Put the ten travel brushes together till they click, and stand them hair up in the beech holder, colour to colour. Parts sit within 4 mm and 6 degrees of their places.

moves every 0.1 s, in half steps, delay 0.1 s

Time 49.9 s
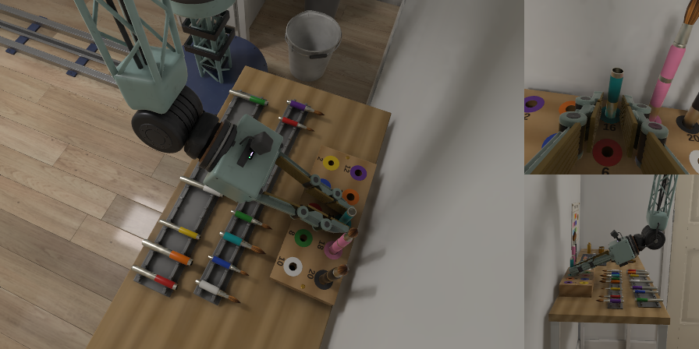C567 R534640287583543465461500408025e459491354

R445488517512500529500
R433486516516500537500
R426484508518500539500
R426486502518500539493
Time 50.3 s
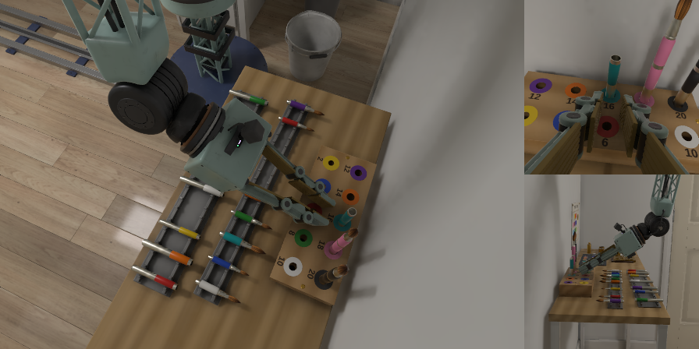C567 R523638290574559468461500408026e456478360

R428488496516500539500
R433488490516500539500
R441492485514502535500
R449494483512502531500
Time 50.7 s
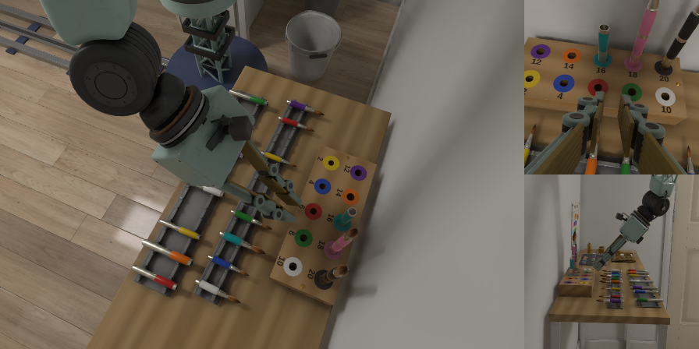C567 R508635290557578476461501408018e454466368

R453496483512502529500
R455496482512502529500
R457498480510502528500
R461502480510500528500
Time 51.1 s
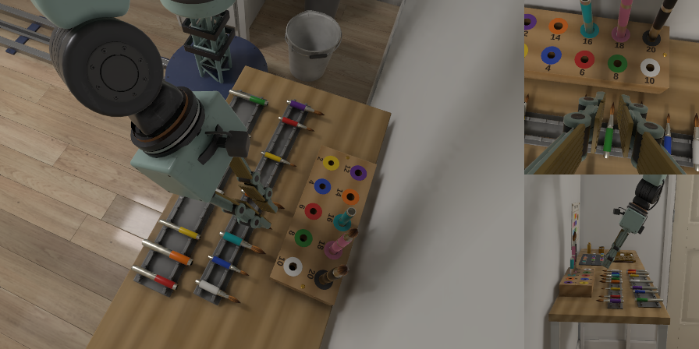C567 R498634286541590483460501408019e456463370

R463506480512500529500
R465508478512502531500
R467512478512502533500
R471518478514502537500
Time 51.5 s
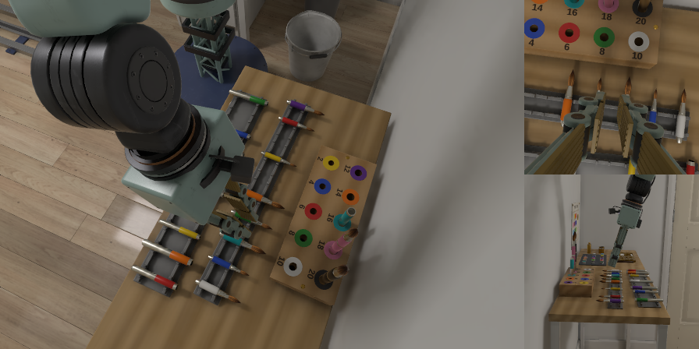C567 R490634282524597491460501408019e459465369

R479524481514502535500
R489522489509500526500
R494514496503500516500
hold
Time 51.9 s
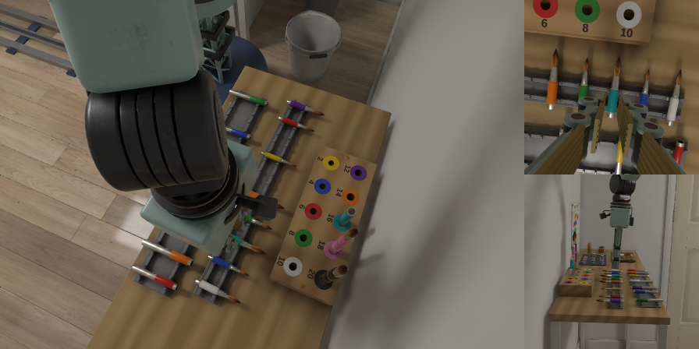C567 R486638279503600500459502409019e467474364

hold
hold
R500518500
R500534500
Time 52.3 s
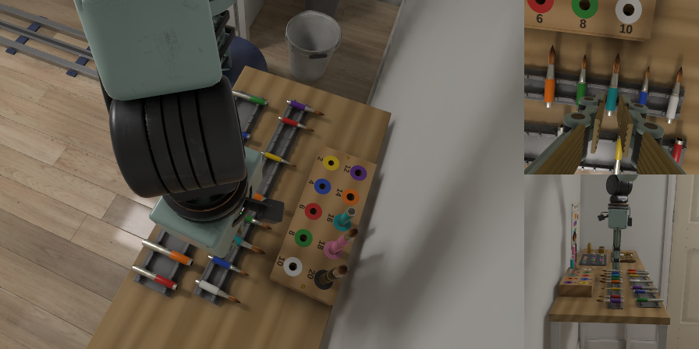C567 R486639278500600500459500409019e468475364

R498542498
R498534500
R500522500
R500516500
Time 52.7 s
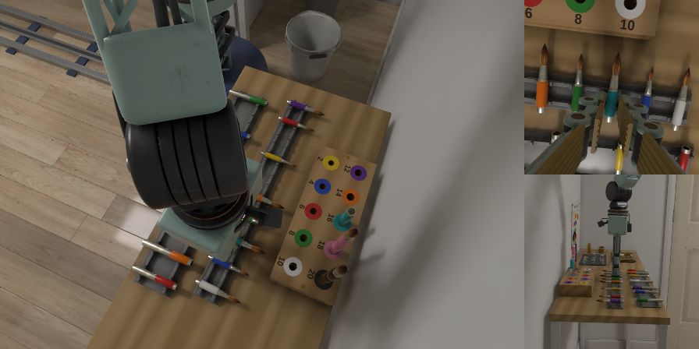C567 R485646278500600500459500409019e469479361

hold
R500504500500500500491
R500504500500500500491
R500504500500500500491
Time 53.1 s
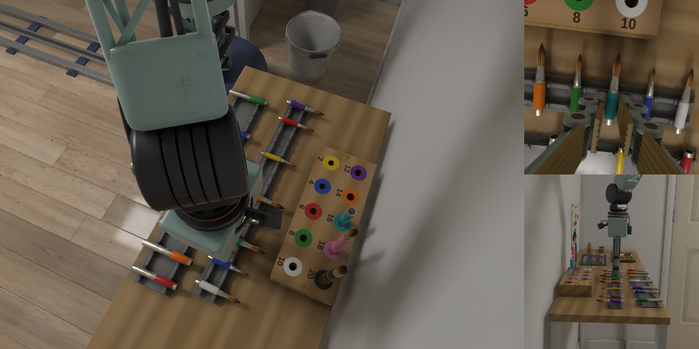C567 R486647278500600500459500409019e469480361

hold
R500502500500500500493
R500502500500500500493
R500500500500500500493
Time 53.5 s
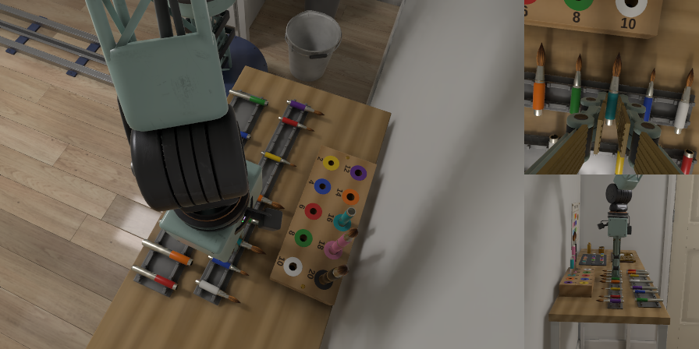C567 R486648278500600500459500409013e469480361

R500488504498500496500
R500474508495500490500
R501456514491500478500
R503450520488500469500
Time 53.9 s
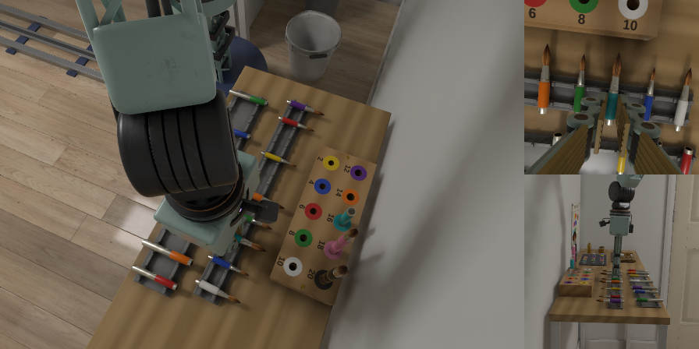C567 R486644279504600497459499409013e468477362

R505452524488498467500
R507458524488498467500
R511464523490498468500
R515464523490500470500
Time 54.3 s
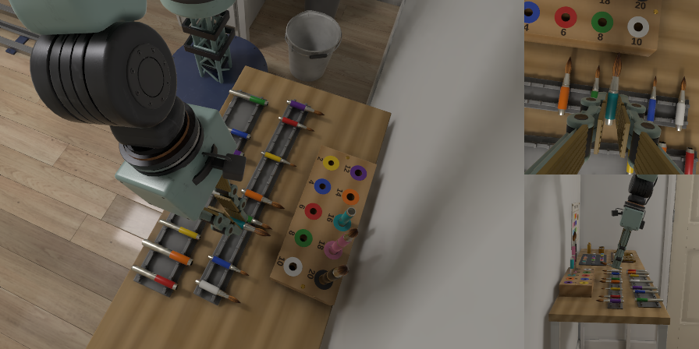C567 R487635284525596487459499409013e458464369

R519466521490500470500
R521468519490498470500
R527468519488498469500
R533470518488498467500
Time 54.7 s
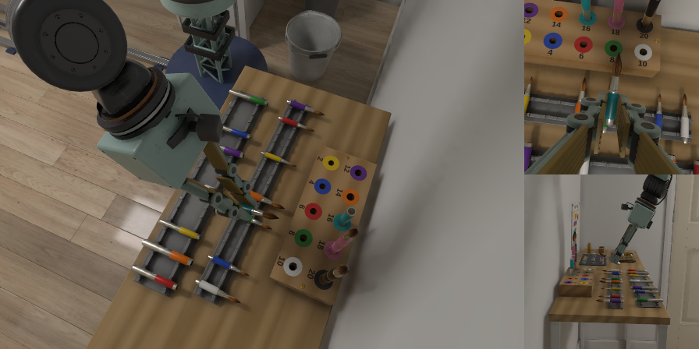C567 R491628289543588480459499409013e451458374

R541468518486498465500
R549466513486498461500
R559468509484498459500
R562472503484498457500
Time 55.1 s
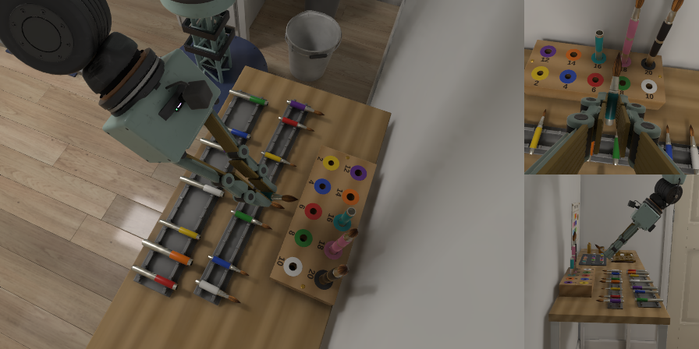C567 R500622293562574472459500409013e446456375

R568476496482496457500
R570480492482496457500
R571486488482498457500
R569490486482500457500
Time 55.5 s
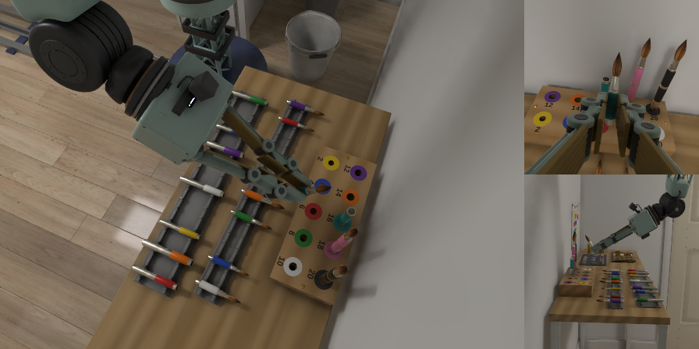C567 R514617292579551466461500408013e445464369

R567496484482500457500
R563500482482498457500
R553508481481498455500
R543512484482500457500
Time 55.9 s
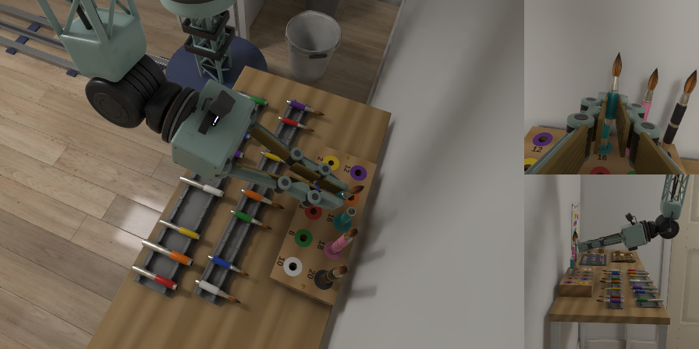C567 R528616289590524463462500408013e449481358

R529516488484502465500
R520514495489502475500
R508510498495500486500
R502504498498500494500
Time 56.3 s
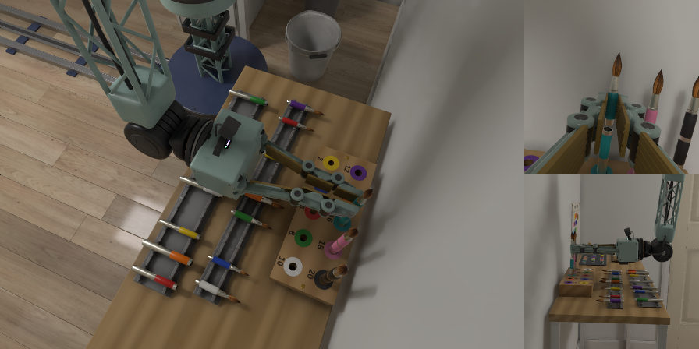C567 R533619287592501461461500408013e453502348

R500500500
hold
hold
hold
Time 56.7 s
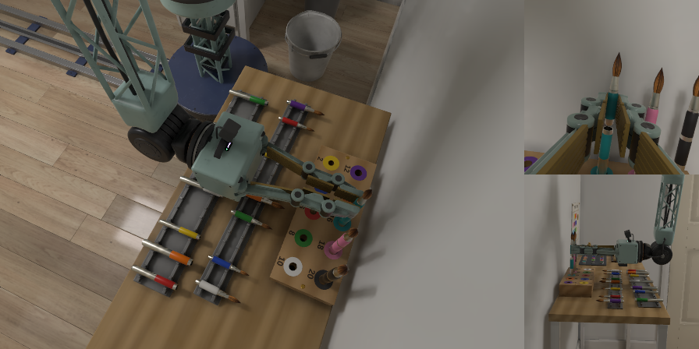C567 R533620287592500461461500408013e453505347

hold
R500504500
R500508500
R500512500
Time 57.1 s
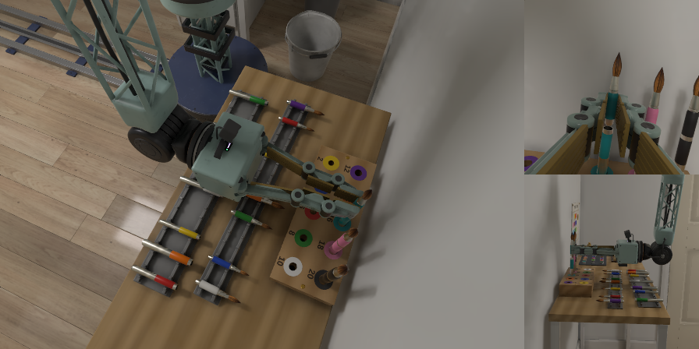C567 R533620287592500461461500408013e453505347

R500512500
R500512500
R500514500
R500516500
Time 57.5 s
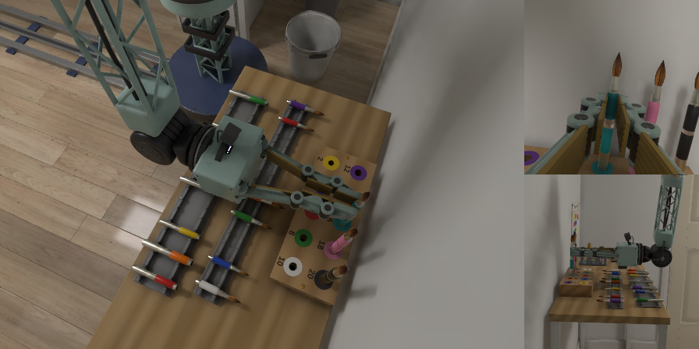C567 R533622287592500461461500408013e453507347

R500516500
R500512502
hold
R500508500
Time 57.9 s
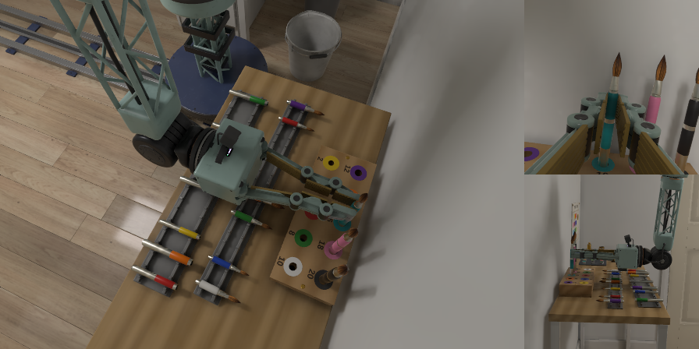C567 R533624287592499461461500408013e453510346

hold
R500506500
R500502500
R500498500
R500494500
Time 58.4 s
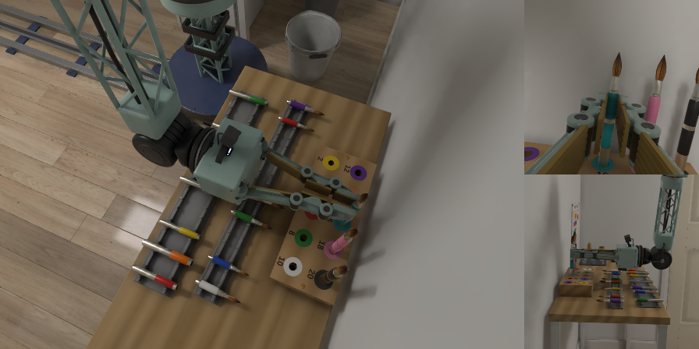C567 R533624287592499461461500408013e453509346

R500490500
hold
hold
hold
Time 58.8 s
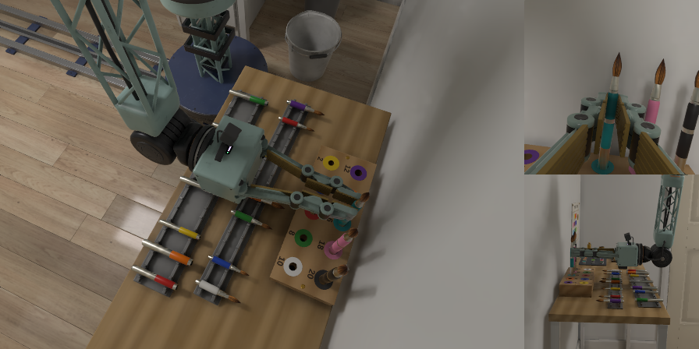C567 R533622287592500461461500408013e453507347

R500506500
R500510500500500500512
R500508500
hold
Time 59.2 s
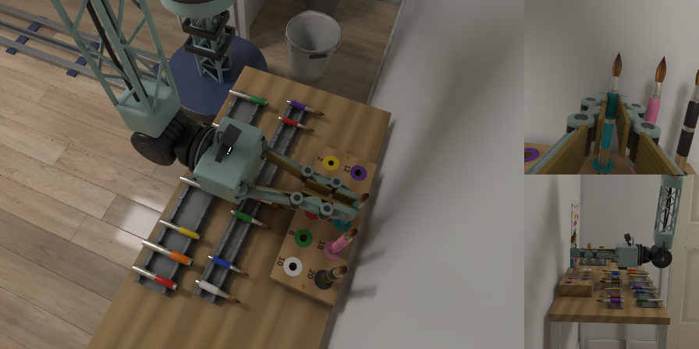C567 R533624287592500461461500408013e453508346

hold
R498500500502500502500
R484496505505500512500
R469492512509500524500
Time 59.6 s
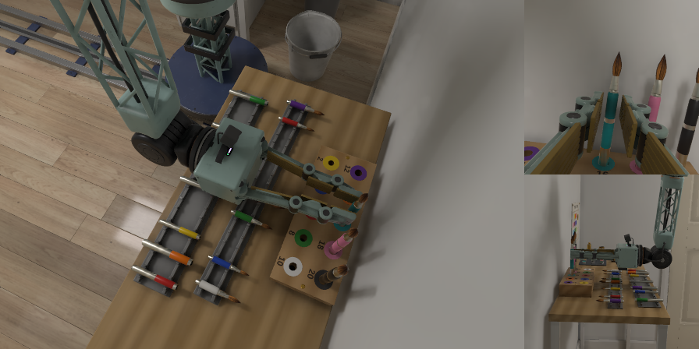C567 R533624287592501461461500408025e453508346

R459488512514500533500
R457490510516498539500
R454490507518498541500
R452490505518498541500
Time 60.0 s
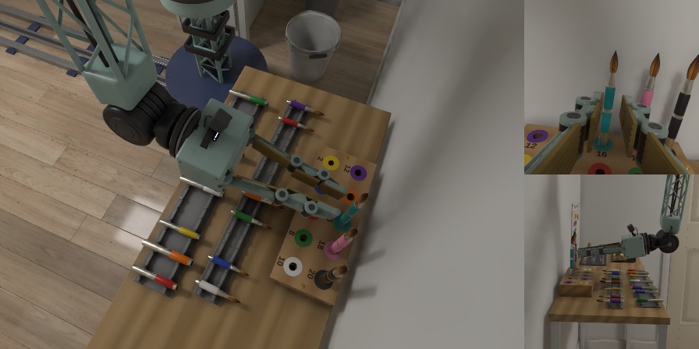C567 R526622289590521462461500408025e448491353

R450492501516498541500
R448494497516498541500
R444496493518500543500
R441498491518500543500
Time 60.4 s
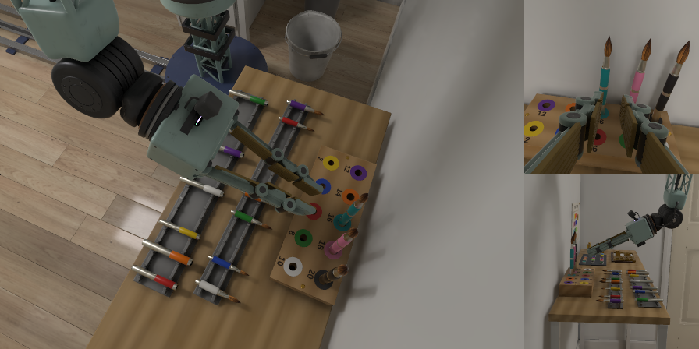C567 R515621290581548467462500408025e445471364

R439498487516500543500
R437502485516500541500
R441504483514500539500
R443508483514500537500
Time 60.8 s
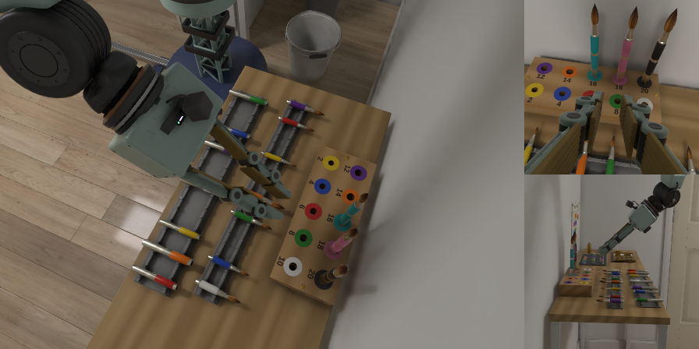C567 R502621288565572474462501407025e445460372

R445510483514500535500
R445510483512502535500
R447512481512502533500
R449514481512500533500
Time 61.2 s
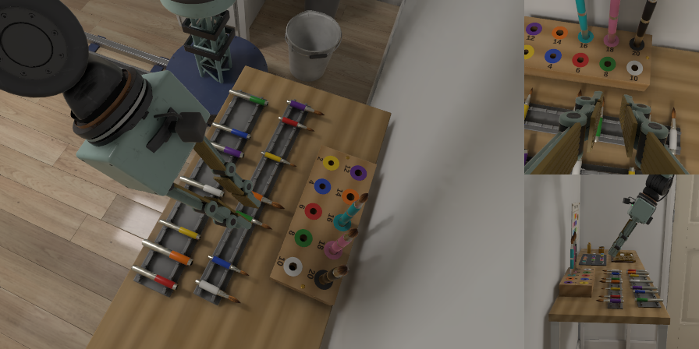C567 R490623284546587482462501407025e447457374

R445518479512500533500
R443518481512500535500
R441520479514500539500
R439526475514500541500
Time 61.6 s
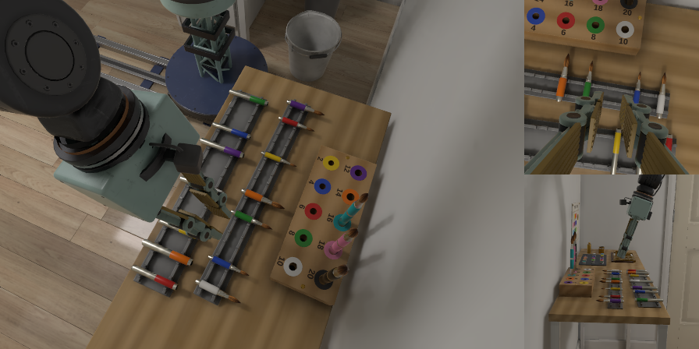C567 R478625280526596490462501407025e450460372

R439528475514500541500
R443530477514502543500
R449532479514502543500
R455534480514500543500
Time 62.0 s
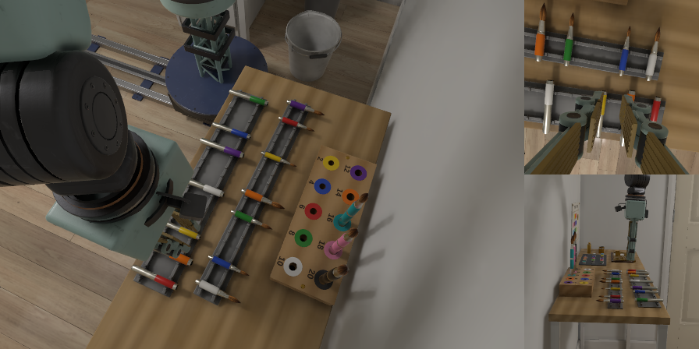C567 R465630275500600501462501408025e456471365

R461532482514498543500
R473532485514500543500
R483530491512500539500
R492526494508500530500
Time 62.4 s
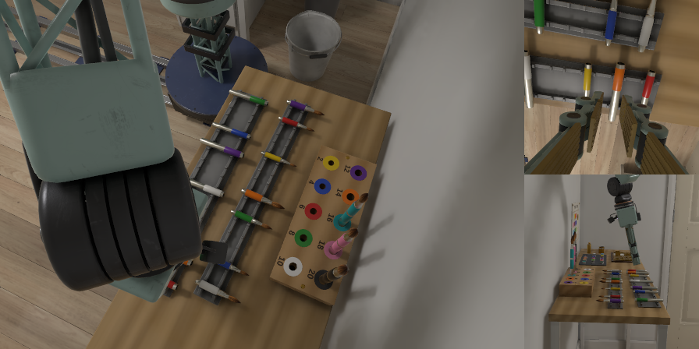C567 R457636272474596512462501408025e464487356

R498514498503498518500
R500504500500498508500
hold
hold
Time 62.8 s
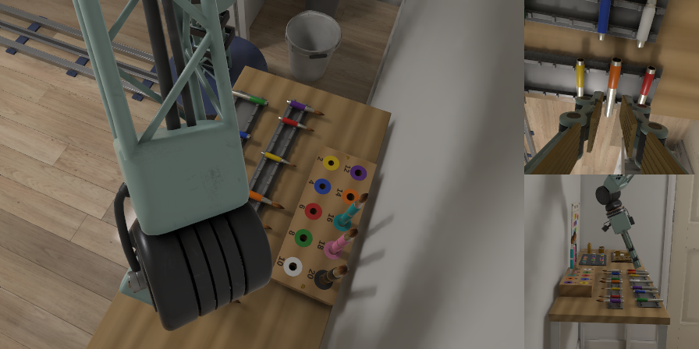C567 R456640271461591516462500408025e470497353

R500518502
R500534502
R500540502
R500532500
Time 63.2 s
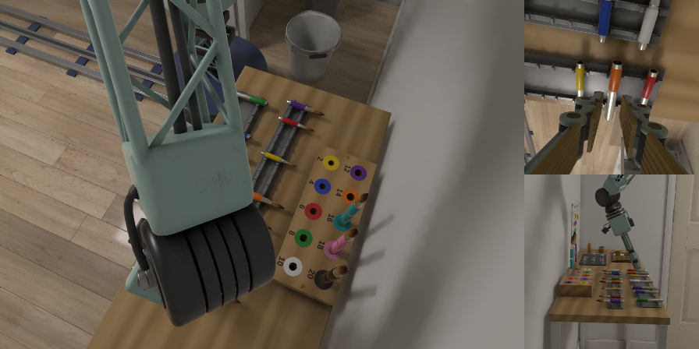C567 R456643271461591516462500407025e471499352

R500522500
R500514500
hold
R500502500
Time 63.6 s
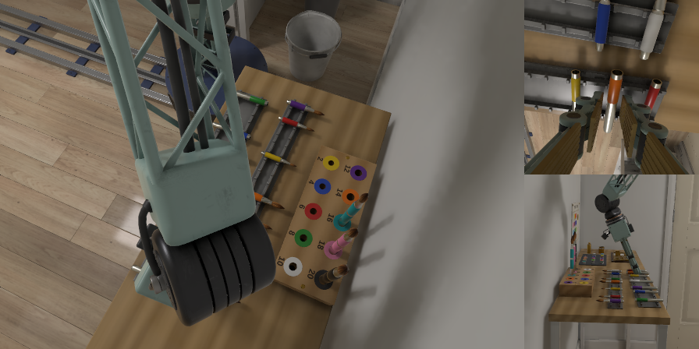C567 R456648271461590516462500408025e471502351

hold
R500500500500500500475
hold
hold
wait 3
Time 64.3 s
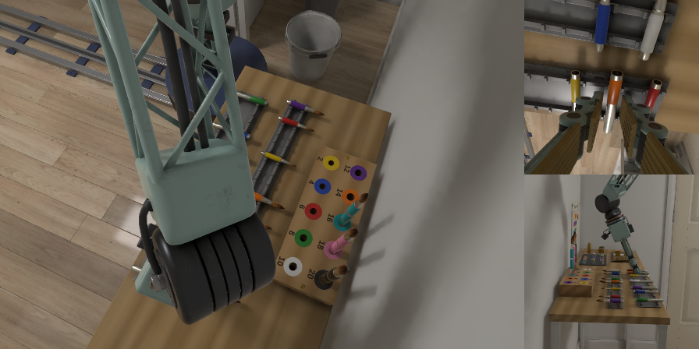C567 R456648271461591516462500407025e471502351

hold
hold
R500498500
R504486504500500496500
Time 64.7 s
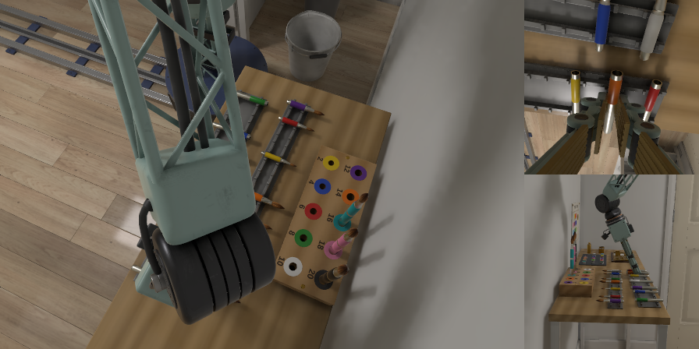C567 R456648271461591516462500407013e471502351

R510472507495500488500
R523458519491500476500
R538450528486500467500
R554450537486500461500
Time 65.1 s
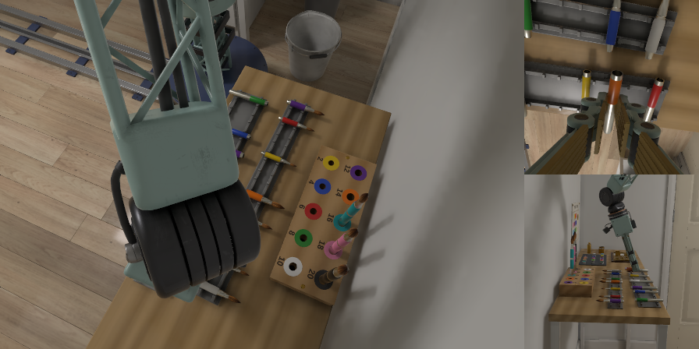C567 R460643274470595511463499407013e469493355

R570454542488502459500
R583460545488502459500
R593464547488500457500
R599468547488500457500
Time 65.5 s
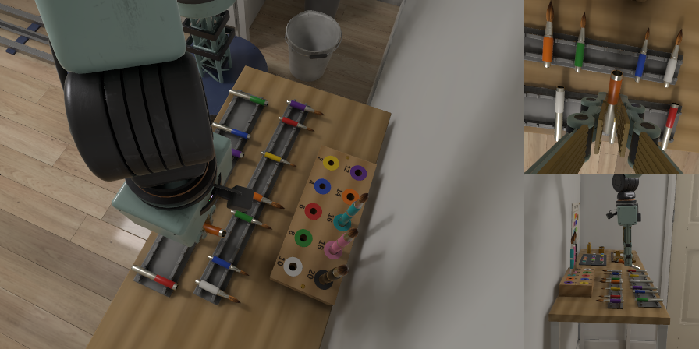C567 R475634283495600500462498408013e464470366

R601472544488500459500
R592478539490500463500
R584482531490500464500
R578486526492500466500
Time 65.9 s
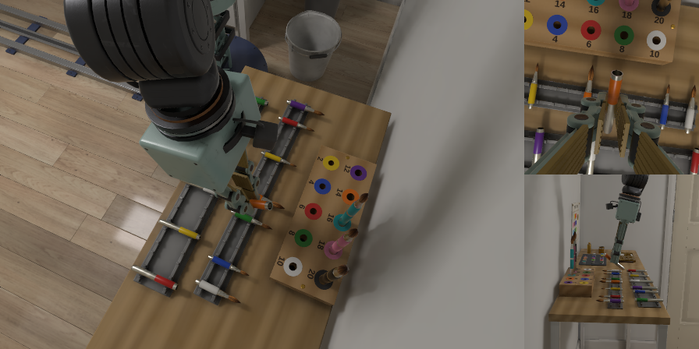C567 R495628292520597489462498408013e464457376

R573488522492498470500
R569490518492498472500
R567494516492498472500
R563492513490500472500
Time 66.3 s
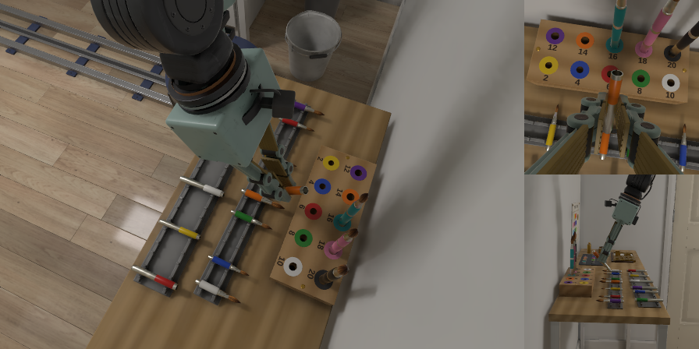C567 R510626296538591484462499408013e464454379

R561492511490500472500
R561496511490500472500
R563496509488498471500
R564498504486498467500
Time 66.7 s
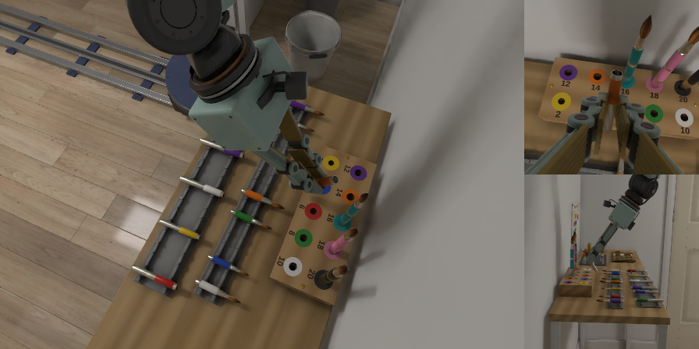C567 R523625299553582478461500408013e466454379

R562500503486500465500
R558504501486500461500
R548506499484500459500
R534512496484500457500
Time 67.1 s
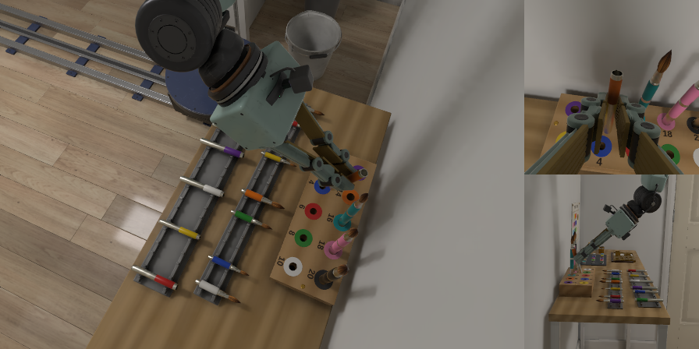C567 R535625300570565471461500408013e467461374

R522514497484500461500
R510516495488498469500
R504514498493498480500
R500508498495500490500
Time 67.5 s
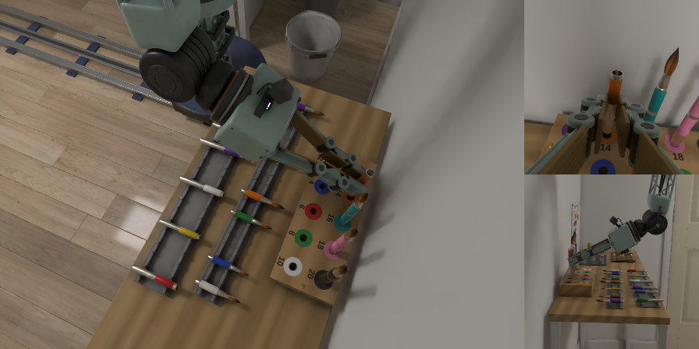C567 R539628299582545466461500408013e464475363

hold
hold
hold
R500506502
R500514502
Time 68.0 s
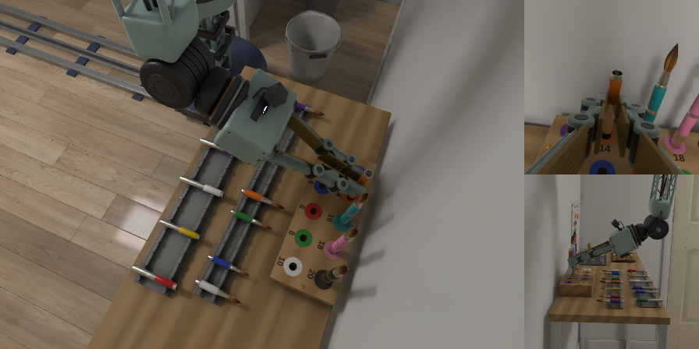C567 R539628299584542465461500408013e464479361

R500524500
R500532500
R500534500
R500534500
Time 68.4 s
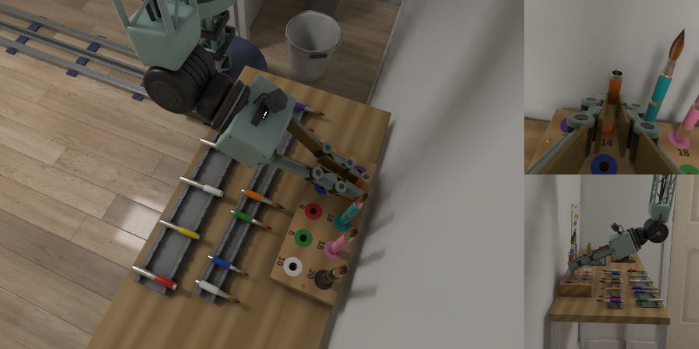C567 R539633300584542465461500408013e464483359

R500530500
R500526500
R500516500
R500510500
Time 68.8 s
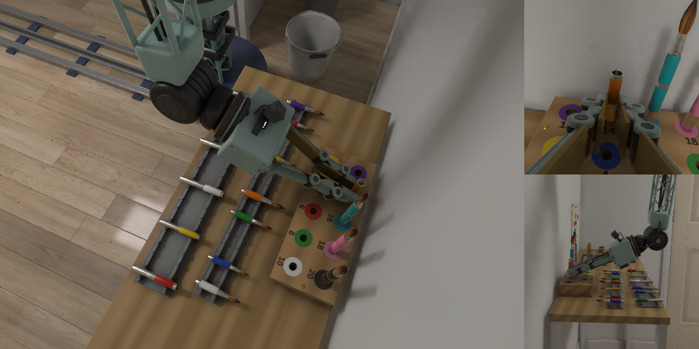C567 R540639300584542465461500408013e464489356

hold
hold
R500502500502500500512
hold
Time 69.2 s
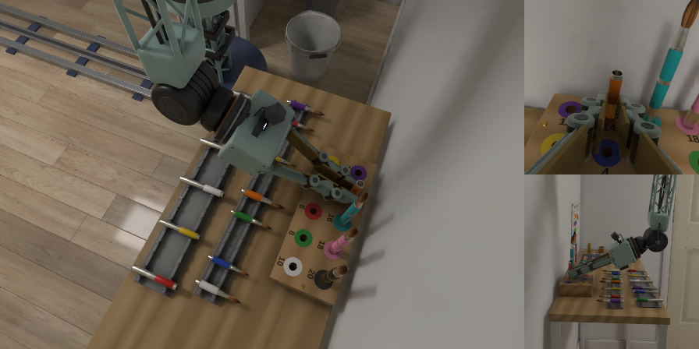C567 R539640299584542465461500408013e465489355

hold
hold
R492500502500500504500
R478496509505500510500
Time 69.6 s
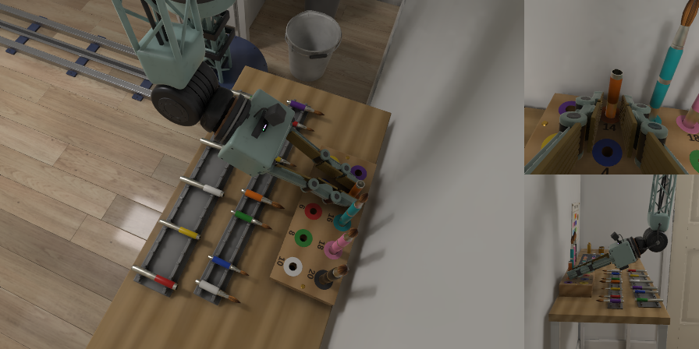C567 R539640299584542465461500408025e465490355

R461492514509500520500
R445488519512500529500
R435484520514500535500
R431484518516500539500
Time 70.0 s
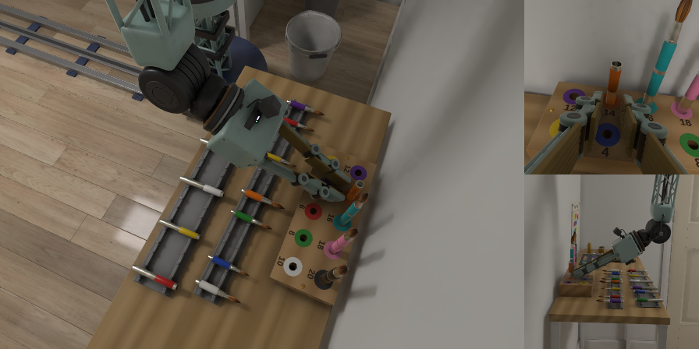C567 R532639302578554467461500408025e462480360

R430484510518500541493
R432484506518500541500
R438486501516500539500
R448490497514502535500
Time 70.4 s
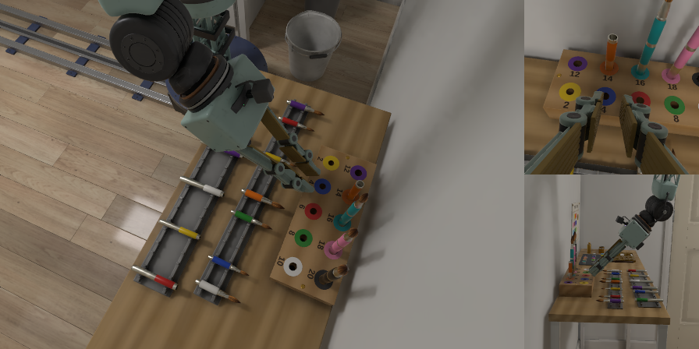C567 R518636305561575474461500408025e460463371

R458492494512502531500
R462496496512502527500
R468498494509500526500
R470498494509500524500
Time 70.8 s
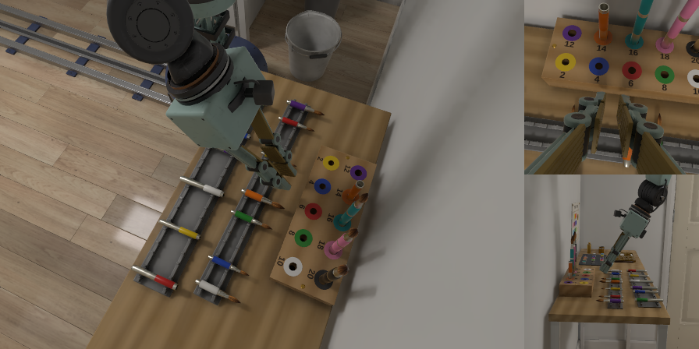C567 R508634305544588482460501408018e461456376

R472498494509502524500
R474500493509502524500
R477502491509500524500
R478506493509500524500
